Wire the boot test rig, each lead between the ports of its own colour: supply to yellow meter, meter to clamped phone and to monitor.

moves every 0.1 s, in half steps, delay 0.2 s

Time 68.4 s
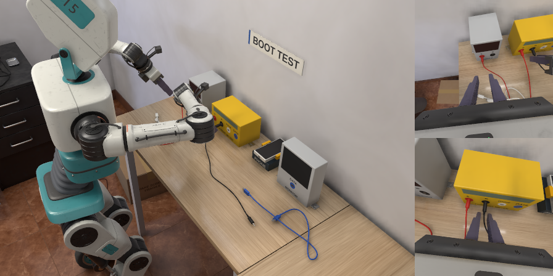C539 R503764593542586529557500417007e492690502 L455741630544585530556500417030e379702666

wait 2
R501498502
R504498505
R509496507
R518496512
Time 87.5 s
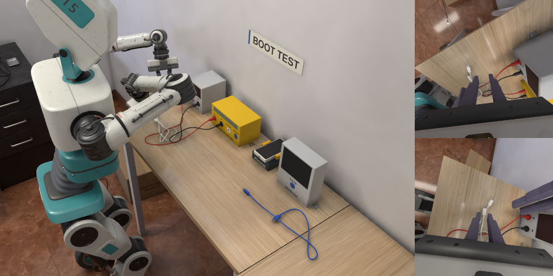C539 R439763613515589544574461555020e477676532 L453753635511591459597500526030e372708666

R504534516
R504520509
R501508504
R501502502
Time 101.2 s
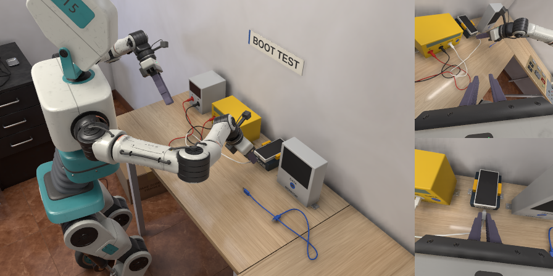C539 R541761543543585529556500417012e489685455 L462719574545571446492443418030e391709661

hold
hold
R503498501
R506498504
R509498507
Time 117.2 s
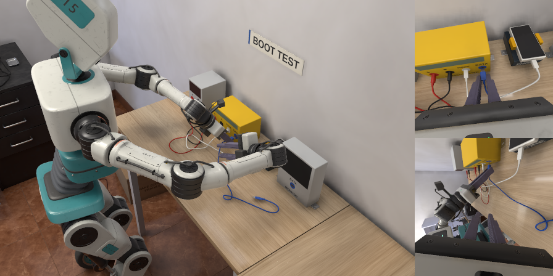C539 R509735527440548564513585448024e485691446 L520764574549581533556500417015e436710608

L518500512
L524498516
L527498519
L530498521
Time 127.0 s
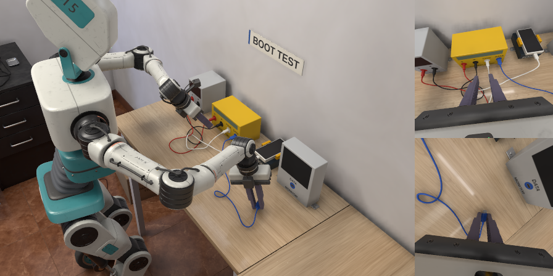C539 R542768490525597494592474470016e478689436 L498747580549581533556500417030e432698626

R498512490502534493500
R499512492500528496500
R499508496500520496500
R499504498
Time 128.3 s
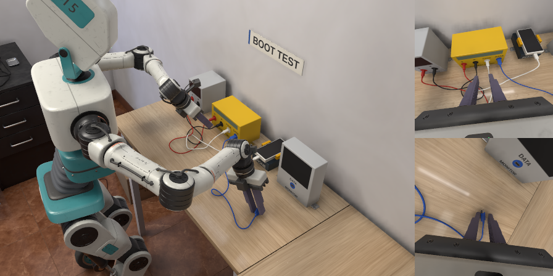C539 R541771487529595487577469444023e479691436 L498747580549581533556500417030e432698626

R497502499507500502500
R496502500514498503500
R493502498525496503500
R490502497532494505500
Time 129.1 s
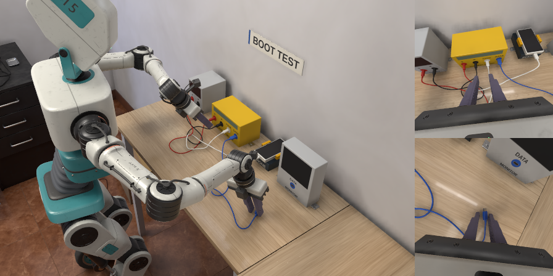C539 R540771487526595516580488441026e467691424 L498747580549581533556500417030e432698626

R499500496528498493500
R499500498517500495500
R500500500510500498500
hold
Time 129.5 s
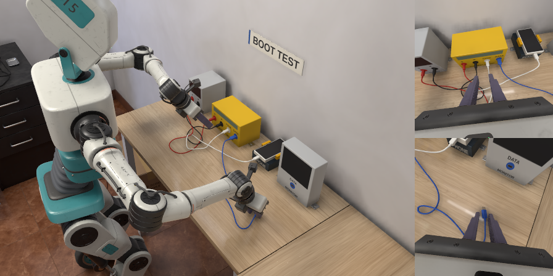C539 R539771486529588538581499441026e460691419 L498747580549581533556500417030e432698626

hold
hold
R500500500499496503500
R500500500500490506500
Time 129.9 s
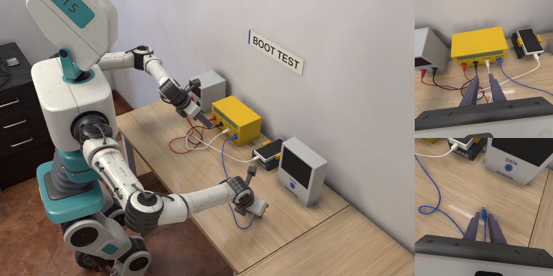C539 R539771486529586541581500441026e460691419 L498747581549581533556500417030e432698626

R503500501502482510500
R503500503503476512500
R501500504503476512500
R501500504502478510500
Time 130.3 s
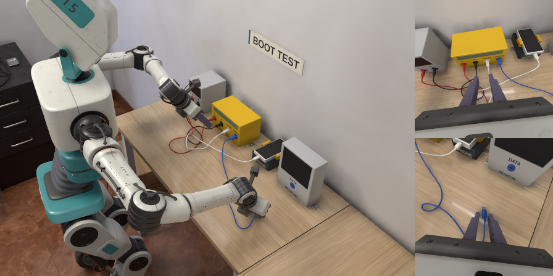C539 R539771486520588544586505450026e464692421 L498747580549581533556500417030e432698626

R501502504503484507500
R501504504501490504500
hold
hold
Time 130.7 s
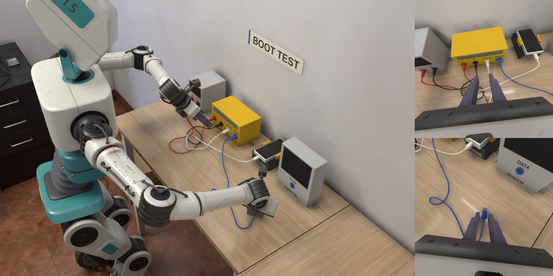C539 R540771486508588548592512462025e468693425 L498747580549581533556500417030e432698626

R501504502500500500474
hold
hold
hold
R501504502
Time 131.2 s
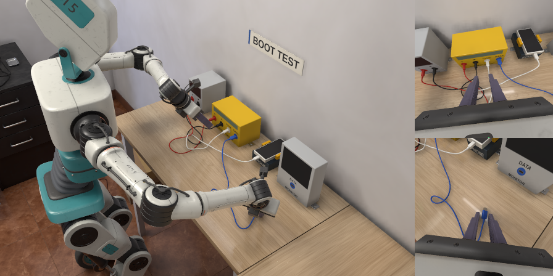C539 R540771486507588547592512464019e468693425 L498747580549581533556500417030e432698626

hold
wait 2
R503492501
R503476501497504499500
R508450503495508493500
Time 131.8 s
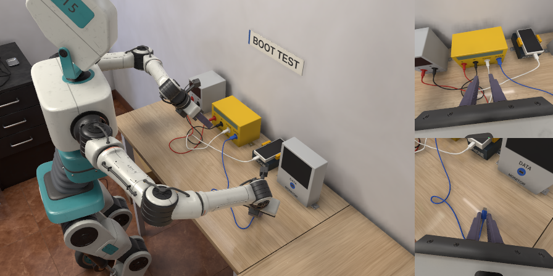C539 R540770487507588548592512464016e468693425 L498747580549581533556500417030e432698626

R513434506490512487500
R520438512485516484500
R526452518484518481500
R530476521483520479500
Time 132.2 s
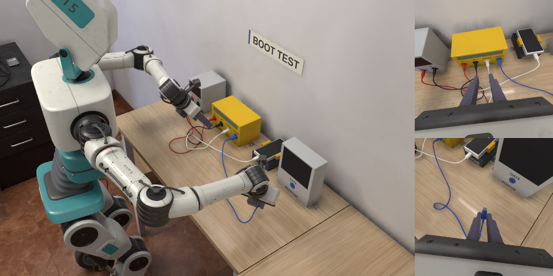C539 R542758488518590540589502455016e466690423 L498747580549581533556500417030e432698626

R533492524483522479500e516490513 Le500502500
R534500525483522479500
R534500525482522477500
R531502524482522477500
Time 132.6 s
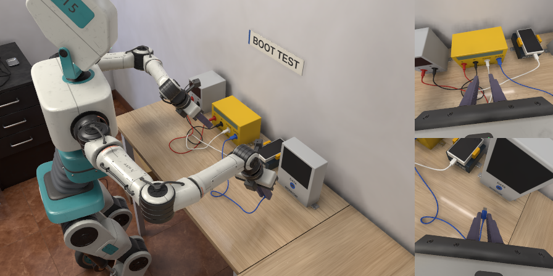C539 R549755493537590524580482443016e469688426 L498747580549581533556500417030e432698626

R531500524482522477500
R532500522480522478500
R532500522481520480500
R530506522483520479500
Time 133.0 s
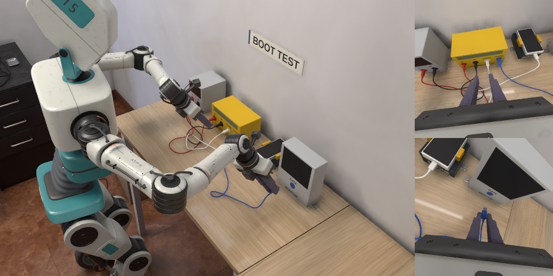C539 R556755498554584504565461435016e477689434 L498747580549581533556500417030e432698626

R530514521486520480500
R527526519489514483500e532510554
R526534516491510488500e525510548
R520524512
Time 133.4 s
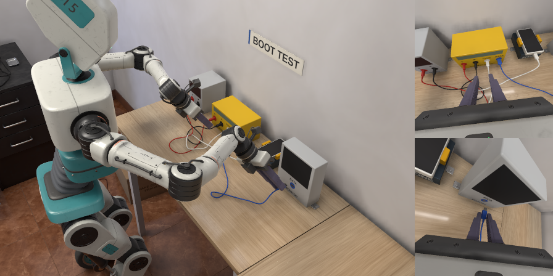C539 R563758503565575487550445433016e485690447 L498747581549581533556500417030e432698626

R511512506499502498500
R505504502
hold
hold
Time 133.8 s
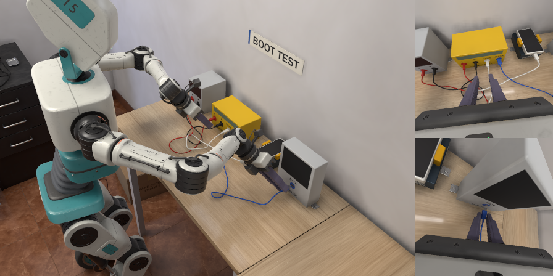C539 R566762505567573484546442433016e488692451 L498747580549581533556500417030e432698626

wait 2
R503500501
R507500502
R509500505
R509500507
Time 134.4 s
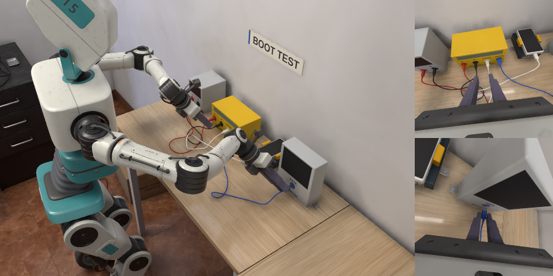C539 R566762505567573484546442433016e488692452 L498747580549581533556500417030e432698626

R509500505
R509500505
hold
hold
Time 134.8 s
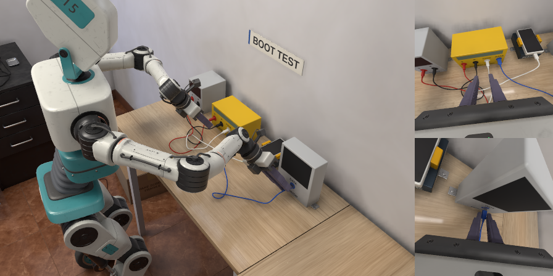C539 R568762506567573484546442433016e489692453 L498747580549581533556500417030e432698626

hold
R506498504
R510498509
R518498512
R524496518
R530496521
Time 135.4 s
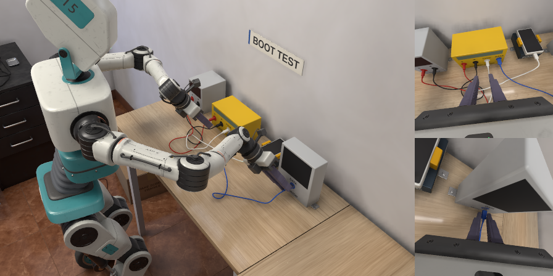C539 R568762506566573483546442433016e489692455 L497746580549581533556500417030e432698626

R530496522
R516498513
R502500506
R496500500
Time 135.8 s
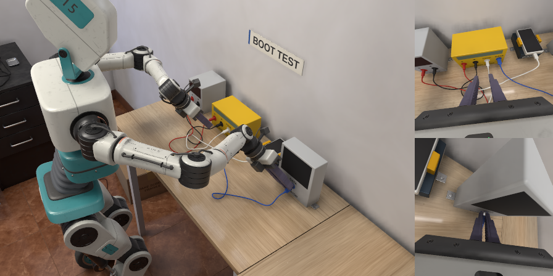C539 R571762507565573482546442433007e490692457 L497747580549581533556500417030e432698626

R492500497
R493500494
hold
hold
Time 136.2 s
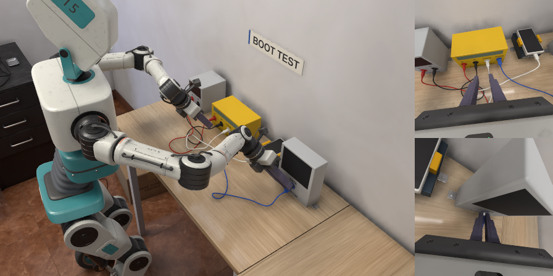C539 R570762507567573484547442433007e489692454 L498747581549581533556500417030e432698626

hold
R491500493
R481500486
R474502474498506501500
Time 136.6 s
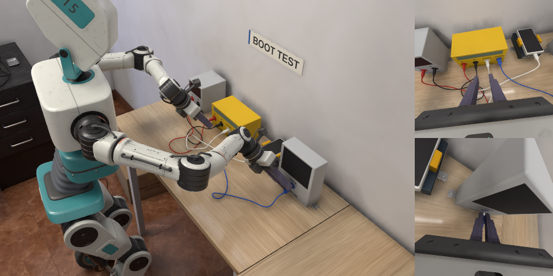C539 R569762506567573484547443433007e489692453 L498747581549581533556500417030e432698626

R473504464496514501500
R478504455496524501500
R486506449495532504500
R489508451493536505500
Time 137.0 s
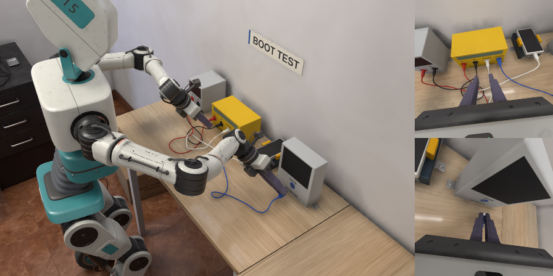C539 R563762499565573476540442429007e487693450 L498747580549581533556500417030e432698626

R489508451493536505500e507500519
R488508449494534502500e507500517
R488508449494534502500e506502515
R489510457495530504500e506504515
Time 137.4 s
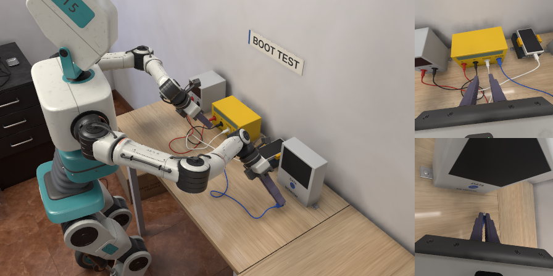C539 R561764488554573458522440423007e489693454 L498747580549581533556500417030e432698626

R491510467497524503500
R492514475496518501500
R493518481496512501500
R496516489498506501500
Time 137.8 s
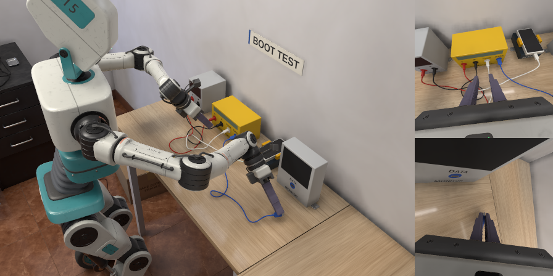C539 R559767480543573446509438422007e490694457 L498747580549581533556500417030e432698626

R497510493500504500515
R499506496
hold
hold
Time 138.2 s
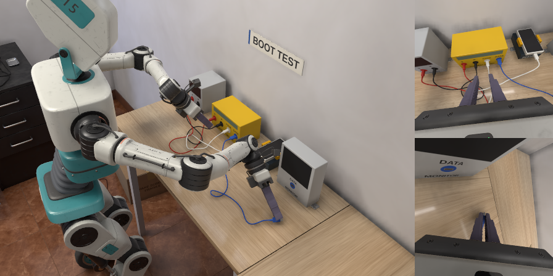C539 R558769478541572444506437423016e490696457 L498747580549581533556500417030e432698626

R501504502500500500508
R498498505506498500500
R493496514513496501500
R488488518522496502500
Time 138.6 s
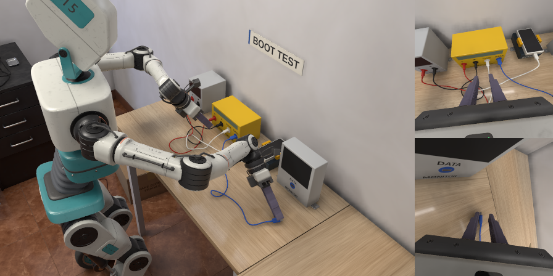C539 R558768478541573445506438422029e490695456 L498747580549581533556500417030e432698626

R487480511530496499500
R487486501534494499500
R488494492536494499500
R489498489536494499500
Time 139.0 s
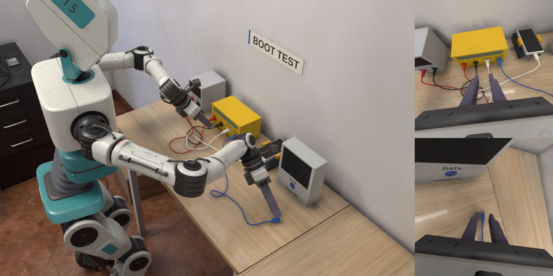C539 R555765480543582463509455411029e485693445 L498747581549581533556500417030e432698626

R489500487536494499500
R489498487536494499500
R489498487537494500500
R487498488537494500500
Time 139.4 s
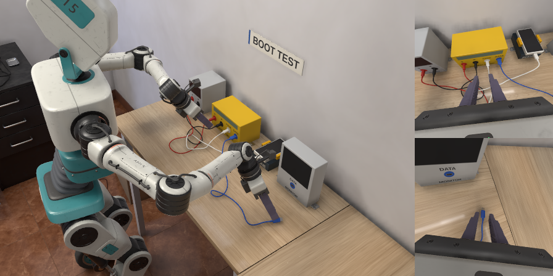C539 R553765478546588488512480403029e473692430 L498747580549581533556500417030e432698626

R489496489534494499500
R492496490527494498500
R493498494519496499500
R497500497
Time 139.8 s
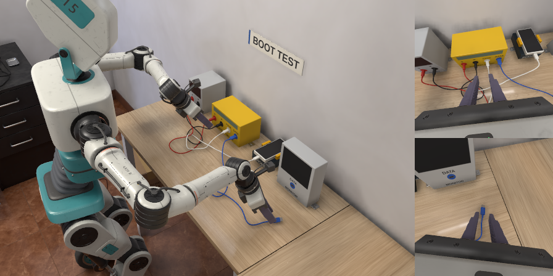C539 R551764475546588512517504402029e462691420 L498747580549581533556500417030e432698626

hold
R500500500500500500500
hold
R500500500
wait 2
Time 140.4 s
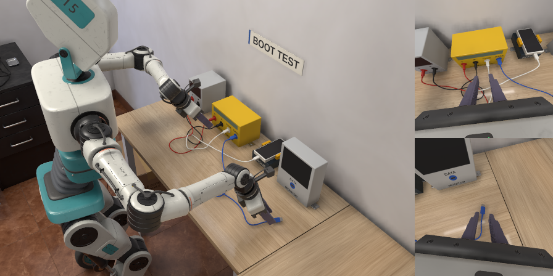C539 R550764475546587516517508402029e461691419 L498747580549581533556500417030e432698626

hold
R503504501507498502494
R505506502512498504500
R509512501517496506500
R513514506524494508500
R513516506526494507500
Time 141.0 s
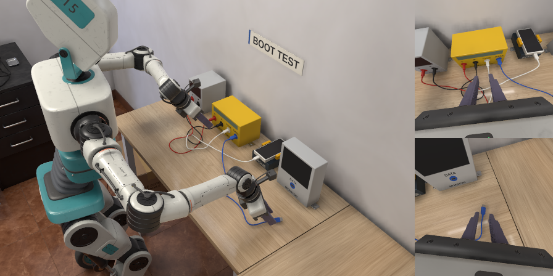C539 R551765475543587524519517403023e460691419 L498747580549581533556500417030e432698626

R513514506523494504500
R513516506514496503500
R511518506507498502500
R507514508
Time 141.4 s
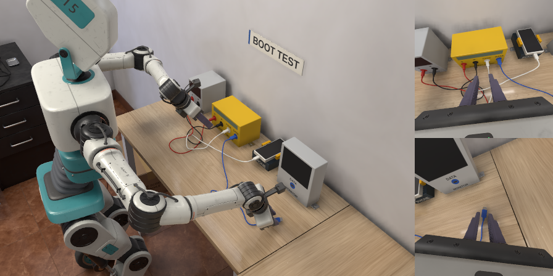C539 R554768477539583539522533408023e462692420 L498747580549581533556500417030e432698626

R504510505
hold
R504510505
hold
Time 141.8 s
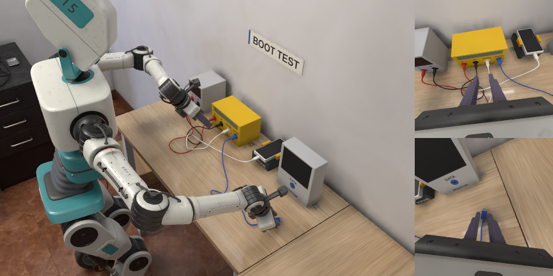C539 R555770477539583540522534408023e463692421 L497746580549581533556500417030e432698626

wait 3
L504502500
L506502500
hold
hold
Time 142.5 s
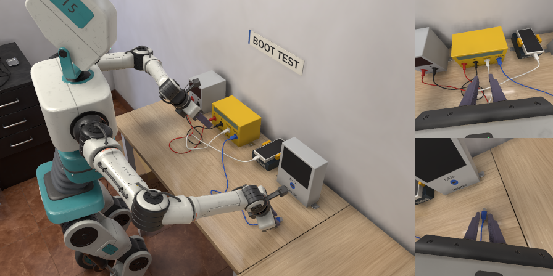C539 R555770477538583540522534408023e463692421 L498747581549581533556500417030e432698626

hold
R504506505502500499497
R505500507
R505502507
R503504503
R499504498
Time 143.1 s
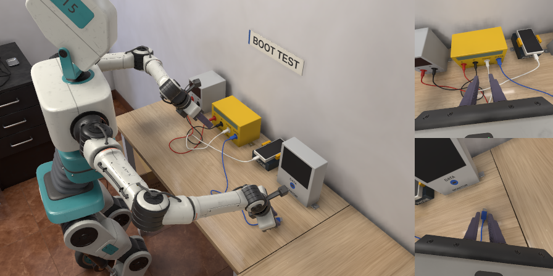C539 R556769478539583540522534408023e464692422 L498747580549581533556500417030e432698626

hold
hold
R499504498498500501496
hold
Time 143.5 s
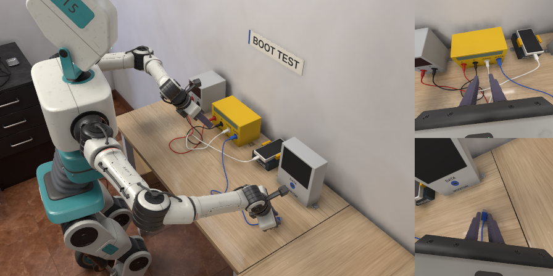C539 R556770478539583540522534409020e464692421 L498747580549581533556500417030e432698626

R500504500500500500496
hold
R500504500498500501500
R498506501492500501500
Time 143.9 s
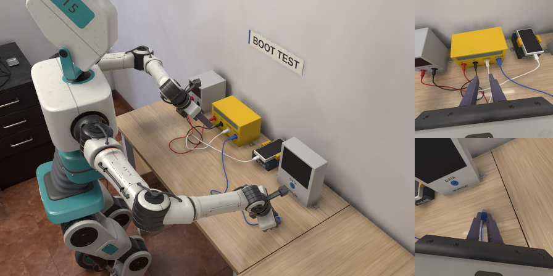C539 R556770478539583540522534409016e464692421 L498747580549581533556500417030e432698626

R498508501484500498500
R498508501479498495500
R498510501476498494500
R499512503476500494496
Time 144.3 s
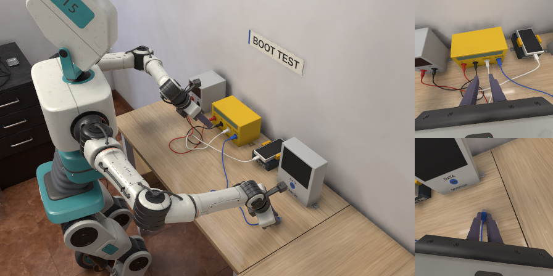C539 R556770478541586532523524406016e465692422 L498747581549581533556500417030e432698626

R498512501476500494500
R498512501477500496500
R498512501480500497500
R498512501487500499500
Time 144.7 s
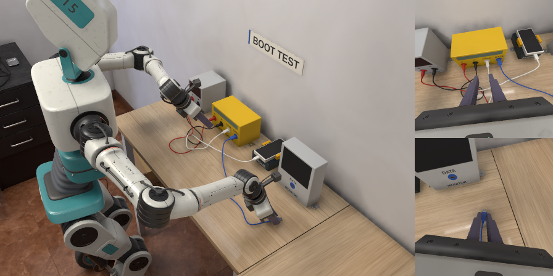C539 R556771479545588516523506403015e467693424 L498747580549581533556500417030e432698626

hold
R499508498
R499506498
hold
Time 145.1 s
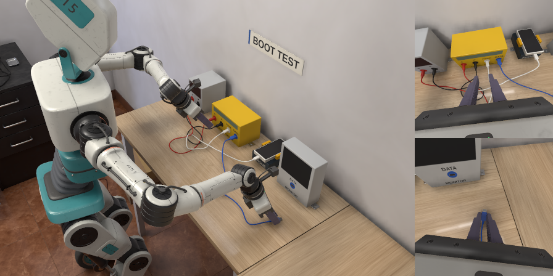C539 R556771479546588511523500403015e468693425 L498747580549581533556500417030e432698626

hold
R498494501501500502490
R498478501501498502500
R504450505500496500500e498484494
R504430511499492498500
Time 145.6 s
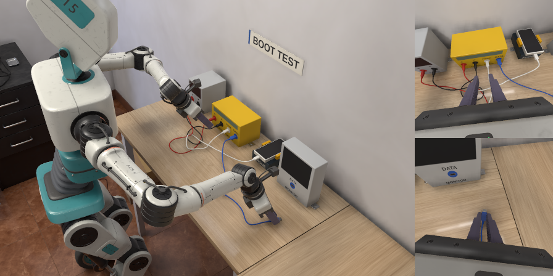C539 R555769479545588512524500403015e468692425 L498747580549581533556500417030e432698626

R507428523500486500500
R510440537500482500500
R520464561500476500500
R525488580500472500500
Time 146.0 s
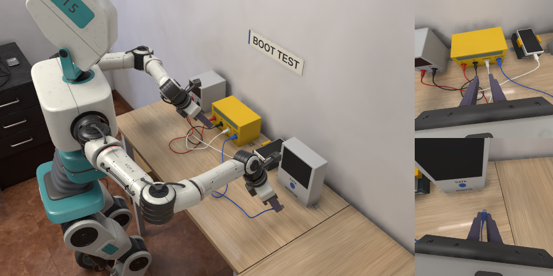C539 R557755484544588516533500406015e469690426 L498747580549581533556500417030e432698626

R527508584501472497500
R527522573501476497500
R525532552501482497500
R523536532500490500500
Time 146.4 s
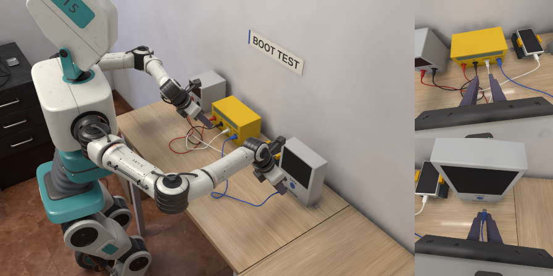C539 R562756500540588524551500414015e478690435 L498747580549581533556500417030e432698626

R517528515500496500500
R512512508
hold
R503500501
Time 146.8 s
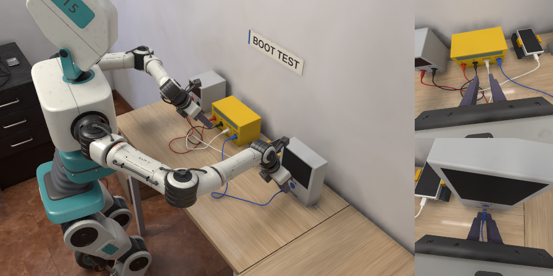C539 R566761505539588526556500417015e482692441 L498747580549581533556500417030e432698626

hold
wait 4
L497500499
hold
L498500501
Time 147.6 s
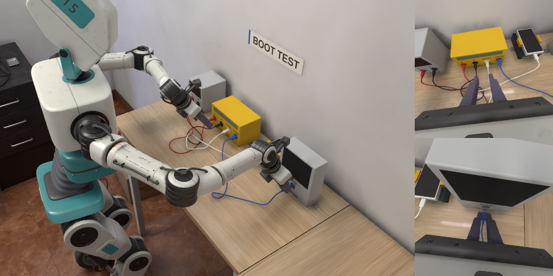C539 R567761505540588526556500417015e482692441 L498747580549581533556500417030e432698626

hold
hold
R503500501500498500500
R507498502
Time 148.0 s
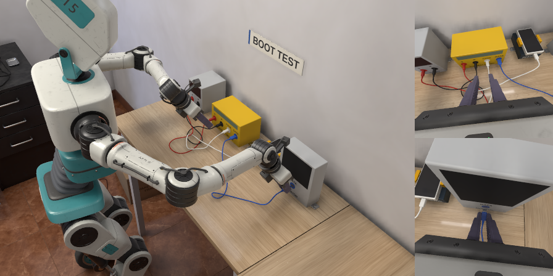C539 R567761505540588526556500417015e482692441 L498747580549581533556500417030e432698626

R510498504e506494509
R512500508e510496515
R515498511e511498517
R520500512
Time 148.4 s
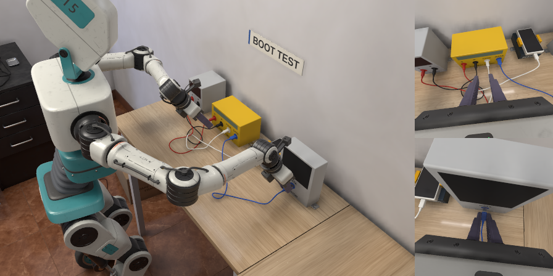C539 R568761506539588527556500417015e483692443 L498747580549581533556500417030e432698626

R523500515
R524498516
R517498510
R512500508 L503502501
